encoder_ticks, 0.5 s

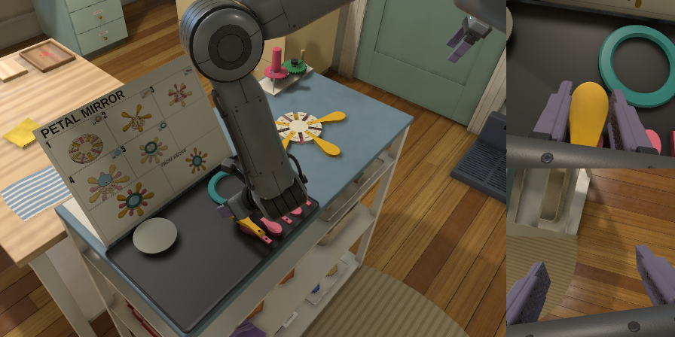R joints 5 60 -26 101 -58 -19 -130, 403 -342 136, 22 29 -93, 74 -67 -3, 94. L joints 15 77 -118 99 57 -29 -88, 159 528 61, 60 21 -77, 33 -94 0, 40. Torso joints 662. Base. Camera -431 747 813, 64 -30 -71, -42 -91 0
2102,2728,1754,3199,1384,1832,563,94,2213,2929,703,3171,2694,1722,1044,40,662,0,0,2048

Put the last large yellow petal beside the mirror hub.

2102,2728,1753,3198,1385,1832,563,94,2321,2894,719,3270,2610,1689,873,31,663,0,0,2048
